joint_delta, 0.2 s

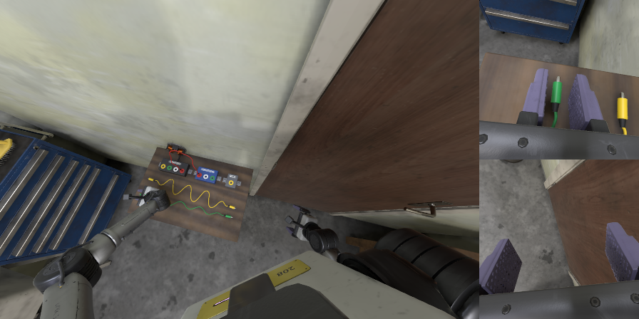R joints -58 -6 10 129 21 -46 106, 115 -250 83, 47 9 -88, 72 -61 33, 94. L joints 40 39 -93 75 -3 -81 -47, 490 405 39, 49 71 -51, 82 -57 0, 26. Torso joints 640. Base. Camera 210 -20 856, 32 -12 -94, -36 -93 0

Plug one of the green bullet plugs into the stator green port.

R500500500500500500500500 L490477499457491512513500 B500500500
